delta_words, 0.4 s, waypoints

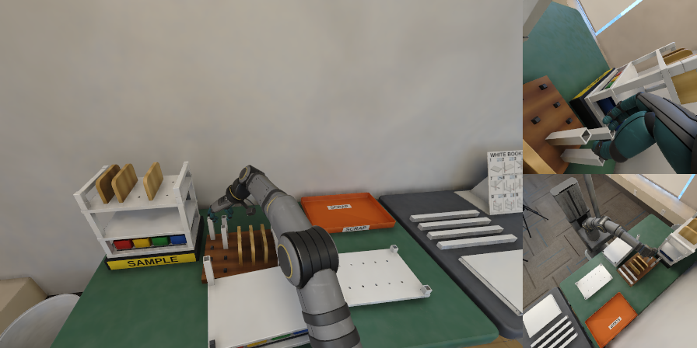R -138 526 563, -4 97 25, -99 0 -13, 27, tips 12 19 104, 18 59 105, 4 60 106. Base. Camera 1440, 0 52 86, 100 0 0

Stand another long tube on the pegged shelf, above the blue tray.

R right 2 down 50 tipaway 0 close 1t500499500i500500500m500500500
